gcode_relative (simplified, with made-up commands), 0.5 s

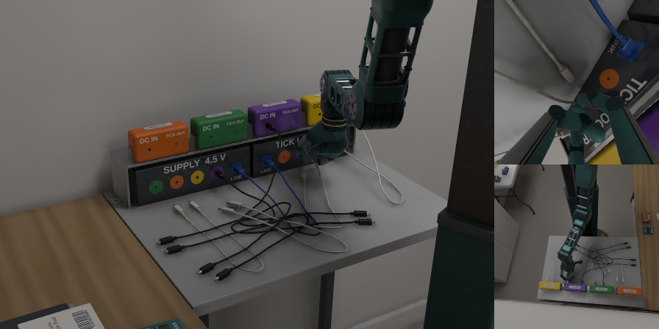R 427 -280 861, 58 -28 -77, 69 -34 64, 15, tips 0 29 106, 8 5 148, -8 4 148. Base. Camera -411 1004 1563, 57 -70 -43, -77 -63 0

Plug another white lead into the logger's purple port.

G91 G1 X3.3 Y-2.3 Z-0.5 A0.0 B0.0 C0.0 S19.0
